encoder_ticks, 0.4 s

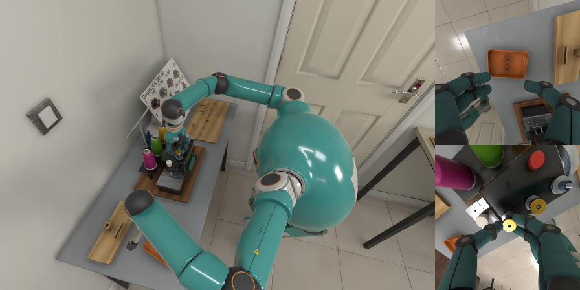R joints 124 25 -68 76 95 -99 -163, 495 92 190, 1 0 -100, -47 -88 -1, 15, tips 0 -15 145, 12 16 146, -12 17 146. L joints 85 111 -55 112 -73 86 15, 422 433 170, 1 1 -100, 98 -21 0, 50, tips 0 34 131, 12 -33 132, -12 -33 132. Torso joints 369. Base. Camera 179 618 918, 17 -64 -75, -95 -30 4
3462,2329,1272,2913,3125,927,193,15,0,-15,145,12,16,146,-12,17,146,3019,3313,1425,3327,1212,3023,2215,50,0,34,131,12,-33,132,-12,-33,132,369,0,0,2048

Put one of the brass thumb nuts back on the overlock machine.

3469,2332,1258,2910,3134,933,572,0,0,-1,139,12,4,142,-12,5,142,3019,3312,1425,3327,1212,3023,2215,49,0,34,131,12,-33,131,-12,-32,131,369,0,0,2048
